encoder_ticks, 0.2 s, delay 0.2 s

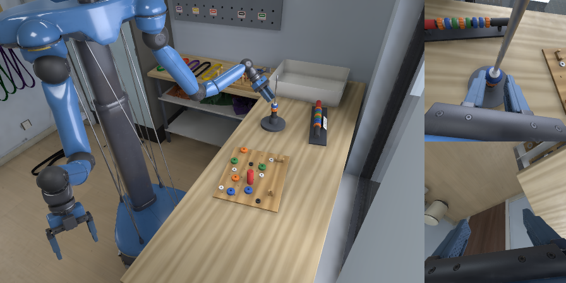R joints 23 20 110 0 -108 -23, 549 -417 241, 35 -15 -93, 3 99 -15, 94. L joints 80 21 87 40 -86 119, 318 724 176, 69 17 -71, 24 -97 0, 34. Torso joints 716. Base. Camera 1205 -366 1003, -62 47 -63, 64 77 -6
2314,2276,3302,2050,819,1784,94,2956,2285,3035,2506,1067,3407,34,716,0,0,2048

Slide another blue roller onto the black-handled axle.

2313,2277,3299,2049,820,1784,94,2976,2169,3230,2526,972,3421,47,716,0,0,2048
